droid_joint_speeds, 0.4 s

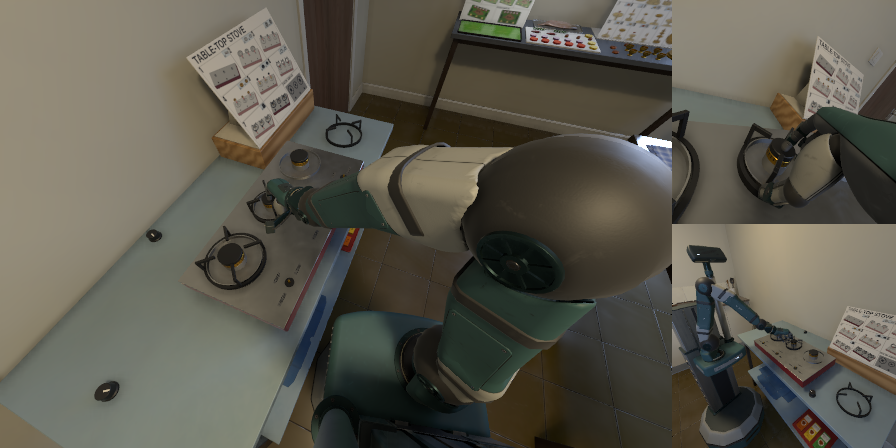R joints -49 7 132 -15 20, 375 407 130, 6 38 -92, 81 53 27, 33, tips 15 14 124, 15 81 125, 7 44 69. Torso joints 479. Base. Camera 9 183 658, 54 8 -84, 14 -99 0

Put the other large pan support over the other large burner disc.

[0.00, -0.08, -0.03, 0.10, 0.00, 0.65, 0.000, 0.000, 0.000, 0.000, -0.003, 0.000, 0.000, -0.001, 0.007, 0.000, 0.000, 0.000, 0.000]
